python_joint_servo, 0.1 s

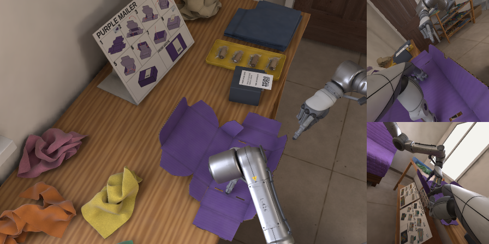R joints 14 57 -16 129 76 -54 -13, 539 -225 804, 18 29 -94, 49 81 34, 0, tips 27 85 102, 31 118 131, 5 44 70, -10 41 63. L joints 56 25 -33 84 79 -83 -40, 682 35 796, 2 -3 -100, 2 100 -3, 104, tips 9 11 132, 24 -112 135, 6 -113 135, -12 -113 132. Torso joints 585. Base. Camera 558 685 1832, 28 -58 -77, -91 -43 -1
right.servo_j([0.251, 0.996, -0.272, 2.252, 1.334, -0.942, -0.232])
right.gripper.move(0.000)
right.move_thumb(0.027, 0.085, 0.102)
right.move_index(0.031, 0.118, 0.131)
right.move_middle(0.005, 0.044, 0.070)
right.move_ring(-0.010, 0.041, 0.063)
left.servo_j([0.969, 0.442, -0.583, 1.461, 1.386, -1.456, -0.704])
left.gripper.move(0.104)
left.move_thumb(0.009, 0.011, 0.132)
left.move_index(0.024, -0.112, 0.135)
left.move_middle(0.006, -0.113, 0.135)
left.move_ring(-0.012, -0.113, 0.132)
torso.move(0.585)
base.move(0.000, 0.000, 0.000)

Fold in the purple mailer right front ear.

right.servo_j([0.270, 0.948, -0.322, 2.217, 1.290, -0.932, -0.239])
right.move_thumb(0.027, 0.085, 0.103)
right.move_ring(-0.010, 0.040, 0.063)
left.servo_j([0.968, 0.431, -0.599, 1.433, 1.381, -1.459, -0.717])
left.gripper.move(0.103)
left.move_thumb(0.010, 0.005, 0.134)
left.move_middle(0.007, -0.115, 0.136)
torso.move(0.584)
